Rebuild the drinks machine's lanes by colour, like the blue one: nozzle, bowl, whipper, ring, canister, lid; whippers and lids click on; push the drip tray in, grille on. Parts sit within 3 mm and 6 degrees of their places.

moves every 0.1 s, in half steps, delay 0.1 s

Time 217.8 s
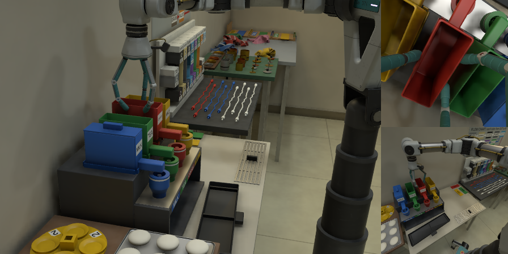C522 R466604546500600500476500403061t500455699i528517699m472517698e525532618

R504510497
R504512497
R504512497
R504512499502500500500
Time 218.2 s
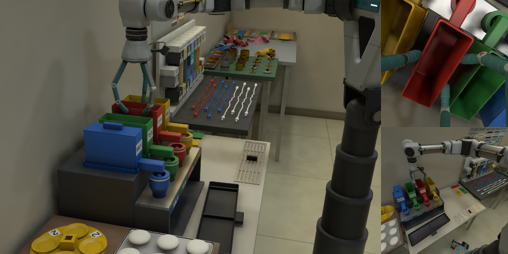C522 R466606546500600500476500403061t500454699i528517699m472517698e525533618

R504510499
R502508500
hold
hold
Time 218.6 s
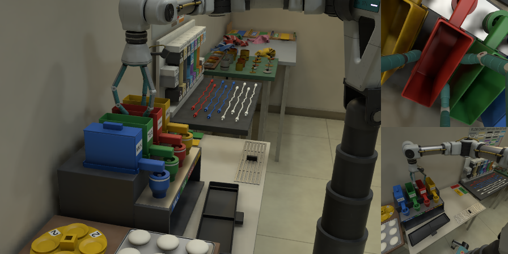C522 R466608547500600500476500403061t500454699i528517698m472517698e525534617

hold
R504502497t500515498i495491498m505491498
Rt500501500i500500501m500500501
R504500497t500499500i501500500m499500500
Rt500499500i502501500m498501500
Rt500499500i503500500m498500500
Rt500498500i503501500m497501500
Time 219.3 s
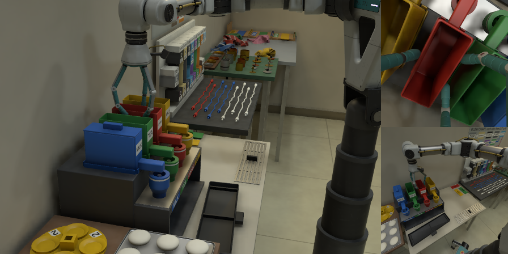C522 R466609546500600500476500403065t500451699i528518699m471519698e525534617

R504498499t500493500i513506500m487506500
Ri513507501m487506501
Rt500497501i510505501
Rt500502501
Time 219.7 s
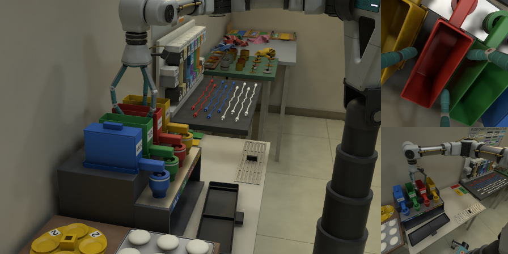C522 R466609546500600500476500403087t500445699i541524699m459524699e525534617

R502484500t500504501m499500500
R502462500t500504500e501478504
R504452499t500503500
hold
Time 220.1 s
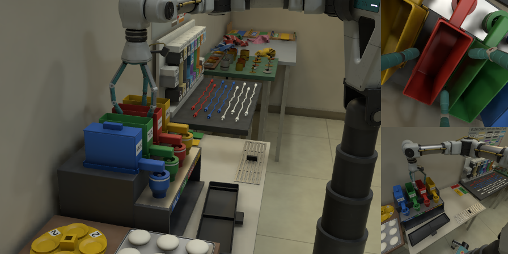C522 R466605547500600500476500403086t500449700i542525700m457525700e525531618

R504482497t500501500
hold
hold
hold
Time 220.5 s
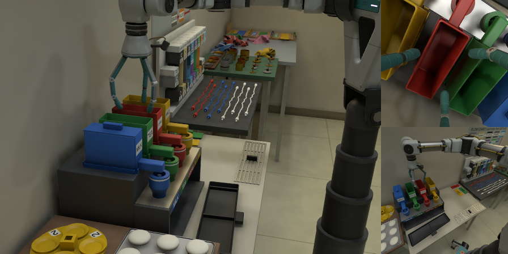C522 R466603547500600500476500403086t500450700i542525700m457525700e525530617

R507458515t500503500i498499500m502498500
R513424534t500508500i493496500m507496500
R521418567t500512500i490494500m510494500
R531444598500498500500t500512500i490494500m510494500e527476597
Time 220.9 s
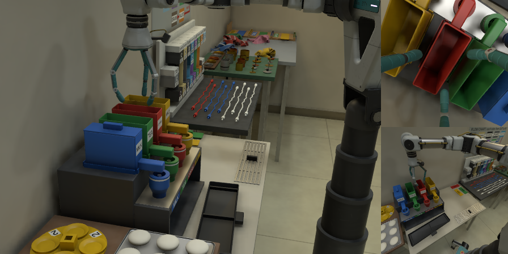C522 R467594551500600500476500403071t500458700i536521700m464521700e526527623

R537488617t500512500i489494500m510494500
R538520625500498500500t500512500i489494500m510494500
R538540625500498500500t500503499i496497499m504498499
R538548625t500511497i487492496m513493496
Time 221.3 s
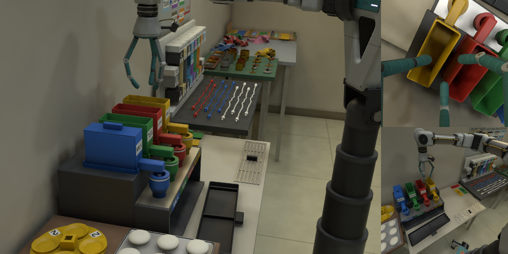C522 R472594569500600500477500403045t500472700i525515700m474515700e530526637

R538552623t500503500i497498500m503498500
R538552623500498500500t500506499i493496499m507496499e564520598
R538552623t500497502i504502502m497502502e569514595
R538552623t500498501
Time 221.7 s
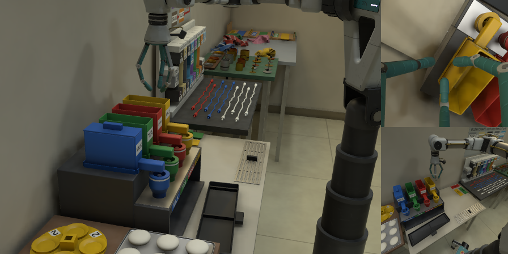C522 R478603590499600500478500402030t500477698i518510698m481511698e540530655

R538552623
R538552623502498500500
R538552625
R538552625
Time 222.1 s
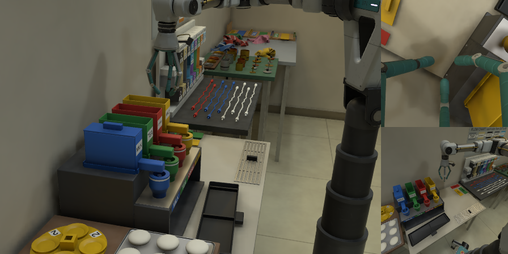C522 R484612611500600500479500402037t500475700i522512699m479513699e553533669

R538552625500498500500
R536550623
R536550623500498500500
R538554623
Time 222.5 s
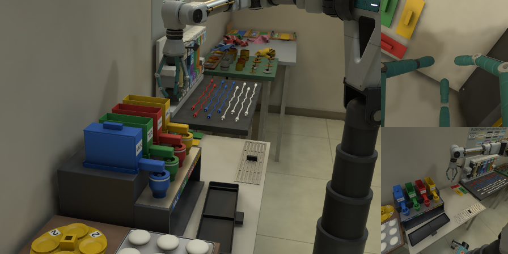C522 R490621632500600500480500402037t500475700i522512699m478513699e566534680

R537562617500498500500
R534572612
R529588598
R524602583502498500500
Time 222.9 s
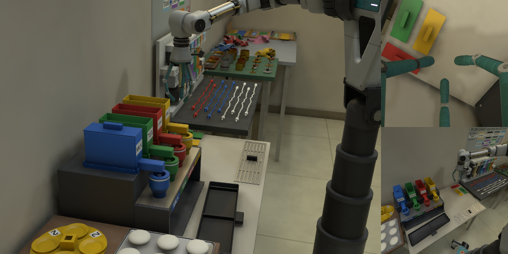C522 R495632651500600499481499402037t500475700i522512699m478513699e577534686

R520618559e497518496
R514626540e481526487
R508630521500498502500e468532480
R506626509e463542475
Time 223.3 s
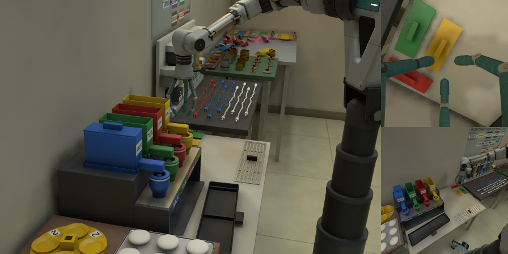C522 R498652661501600500482500402037t500475700i522512699m478513699e578537686

R504606501
R504582499
R504548497
hold
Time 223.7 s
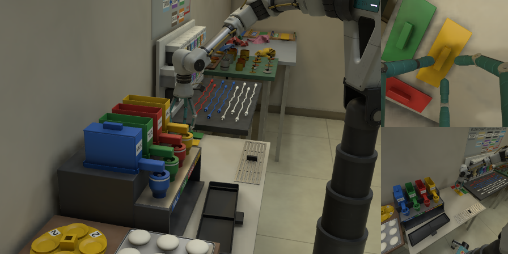C522 R498670662500600499482499402037t500475700i522512699m478513699e572543682

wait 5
R502498498
hold
hold
R502496498
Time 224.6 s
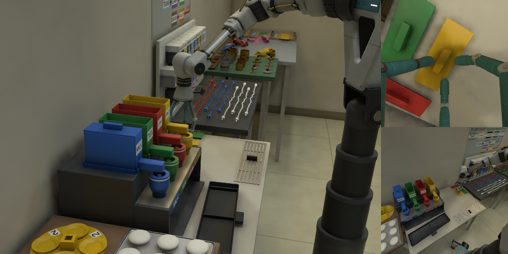C522 R498672662500600500482500402037t500475700i522512699m478513699e571545682

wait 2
R502512498
R502528498
R504538497
R504536499
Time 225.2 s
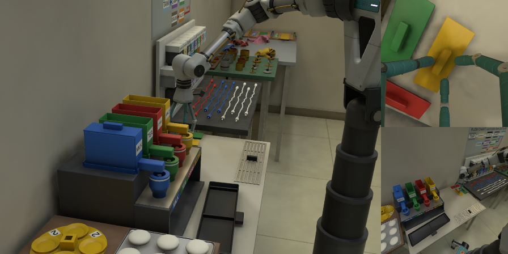C522 R498676662500600500482500402037t500475700i522512699m478513699e570546680

R504524497
hold
hold
hold
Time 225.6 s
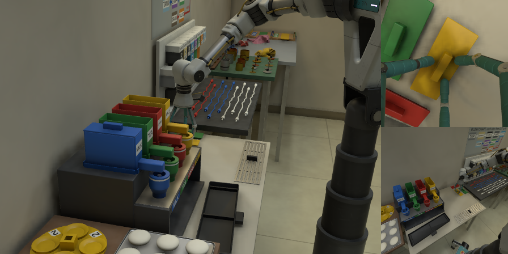C522 R498679662500600500482500402037t500475700i522512699m478513699e569548679

hold
Rt500506500i495498500m504497500
Rt500511500i490495500m509495500
Rt500512500i490494500m510494500
Rt500505500i491495500m509495500
Rt500500499i500499500m504497500
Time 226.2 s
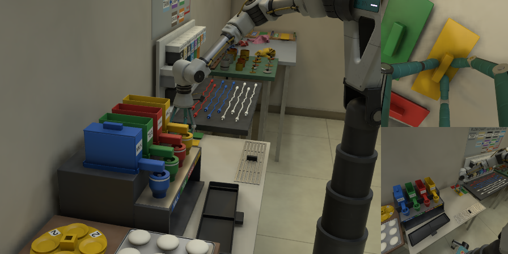C522 R498679662500600500482500402020t500484700i514508700m486509700e569548679

Rt500500499i501500499m505496499
Rt500510497i492495497m506495497
R502496500t500516495i483490493m514491493
Rt500520493i478487491m520487490
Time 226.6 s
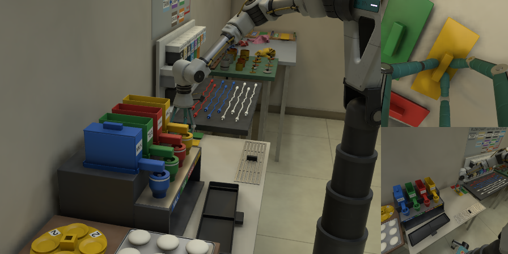C522 R498679662500600500482500402016t500484700i512508699m489507700e569548679

Ri483487492
Rt500519493i489487494m514487493
Rt500518494i490486494m512486494
hold
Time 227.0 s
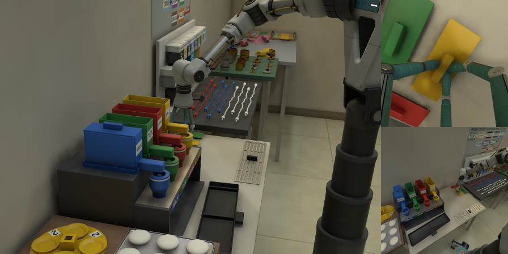C522 R498679662500600500482500402008t500486699i505507698m494507697e569548679

hold
R502472498
R501446494i490485494m511485494
R497412482502500500500i485488493m514488493
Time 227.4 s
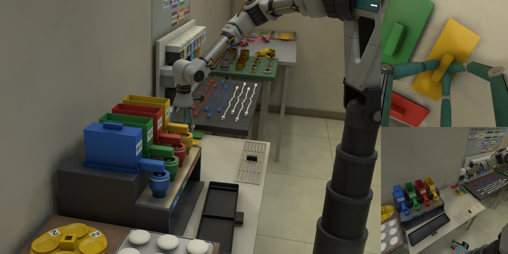C522 R498678662500600500482500402008t500485699i505507698m494507698e569548680

R494392467
R483382444502502500500
R480384427
R473392412e480476492
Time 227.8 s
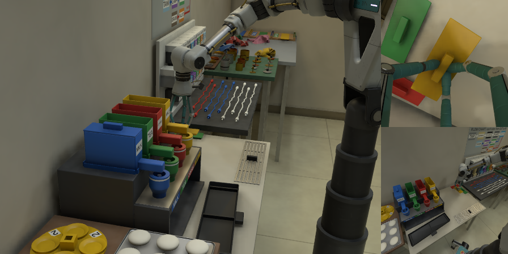C522 R497663657500600500482500402008t500485699i505507698m494507698e572542683

R471398404502502498500
R468404396
R467408392502502500500
R467410392502502500500
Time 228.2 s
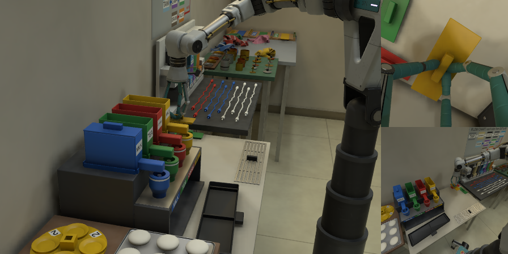C522 R492646642500600501481501402008t500485699i505507698m494507698e568539681

R467412392
R467410392500502500500
R467412392500502500500i487487493e440484451
R465410393502502500500e439478447
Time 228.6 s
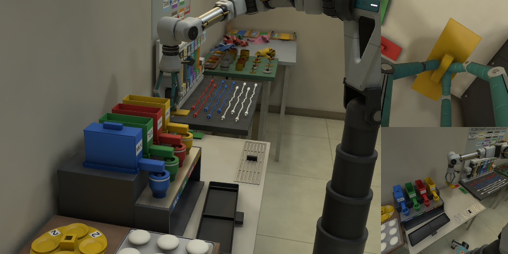C522 R486632625500600502480502402008t500485699i505507698m494507698e559538674

R467412392
R467412390502502500500
R467410390
R467410392500502500500
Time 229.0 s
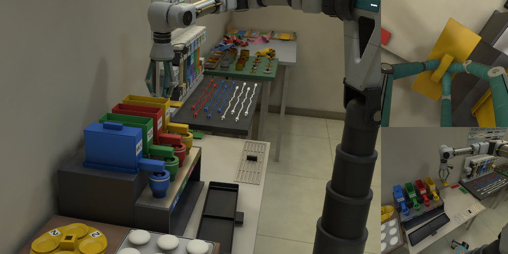C522 R478616605501600503479503402008t500485699i505507698m495507698e546533662

R467410392502502500500
R467412390e440466412
R466416388502502500500e443462407
R466434386
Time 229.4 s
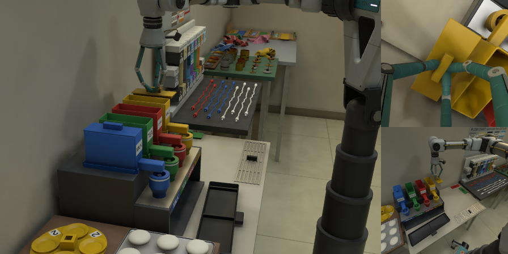C522 R473603590501600503478504403008t500485699i505507698m495507698e538530652

R467458392500504500500
R476494417
R486522448500502502500
R495528476
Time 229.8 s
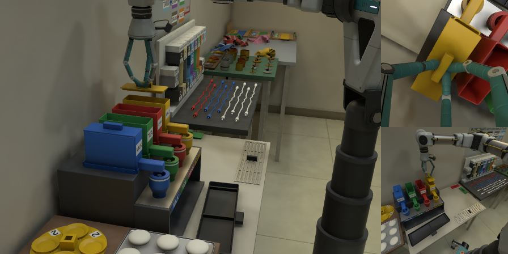C522 R467595572502600504476504403008t500485699i505507698m495507698e530526636

hold
hold
hold
hold
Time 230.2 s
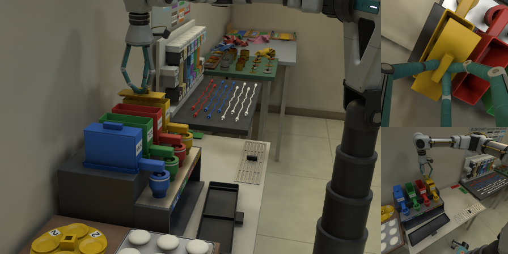C522 R466599569501600504476504403008t500485699i505507698m495507698e529528633

R504498499
R507498503
R511498504500498498500i487486493m514487493
R513498506
R515498505500498498500
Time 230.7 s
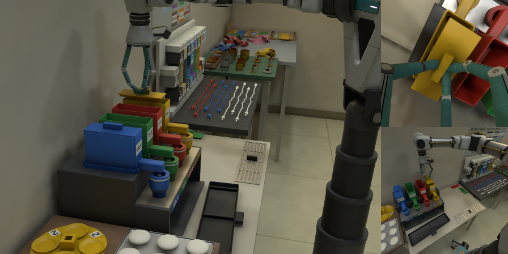C522 R467599570501600504476504403008t500485699i505507698m495507698e529528635

R516498507500498498500
R516500507500498498500
R511502506
R509506502
